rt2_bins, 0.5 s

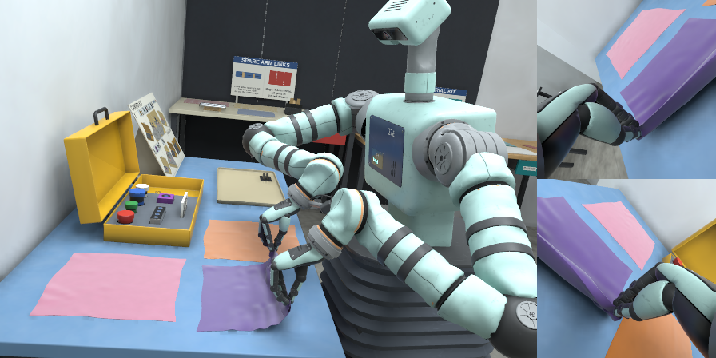R 356 45 65, 0 0 -100, 100 -7 0, 0, tips 10 32 105, 18 39 105, 2 41 106. L 370 257 64, 0 -1 -100, -100 7 0, 0, tips 12 -30 105, 16 -40 105, 5 -38 105. Base. Camera 566 955 488, -19 -94 -28, -98 17 11

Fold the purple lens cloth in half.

0 129 128 125 128 127 128 255 128 128 128 128 128 128 128 128 128 129 128 125 128 127 128 255 128 128 128 128 128 128 128 128 128 128 128 128
